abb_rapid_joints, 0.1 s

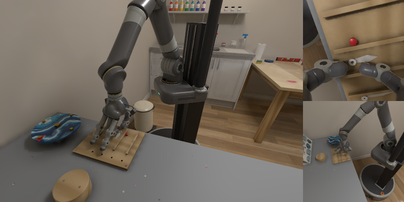R joints -29 23 13 117 -20 48 -10, 418 307 29, 0 0 -100, 71 70 0, 18, tips 0 -22 158, 30 124 157, 0 19 161, -30 125 157. Torso joints 650. Base. Camera 387 836 486, -20 -84 -50, -98 22 1
MoveAbsJ [-29.4,23.1,12.9,116.7,-20.1,47.7,-9.9], vmax, fine, tool0;
g_MoveTo 18.2;
Set_thumb [0.0,-22.0,158.0];
Set_index [30.3,124.4,157.2];
Set_middle [0.0,19.5,160.6];
Set_ring [-30.3,124.7,156.9];
Set_torso [650.1];
Set_base [0.0,0.0,0.0];

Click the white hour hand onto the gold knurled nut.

MoveAbsJ [-29.6,24.0,12.7,117.0,-20.1,46.2,-9.2], vmax, fine, tool0;
Set_thumb [0.0,-21.7,158.0];
Set_index [30.3,123.8,157.9];
Set_middle [0.0,19.6,160.6];
Set_ring [-30.3,124.1,157.5];
Set_base [0.1,0.0,0.0];
